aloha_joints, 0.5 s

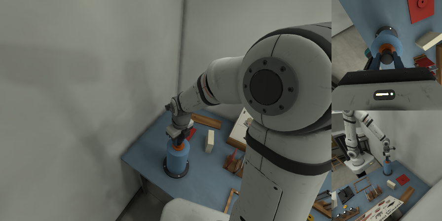R joints -36 14 128 -1 38 162, 378 230 253, 1 0 -100, 81 -58 1, 34. Torso joints 595. Base. Camera 2 175 829, 67 21 -71, 30 -95 0
[-0.631, 0.244, 2.232, -0.011, 0.662, 2.832, 0.31, 0.595, 0.000, 0.000, 0.000]

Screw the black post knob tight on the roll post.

[-0.631, 0.244, 2.238, -0.012, 0.658, 2.921, 0.45, 0.595, 0.000, 0.000, 0.000]
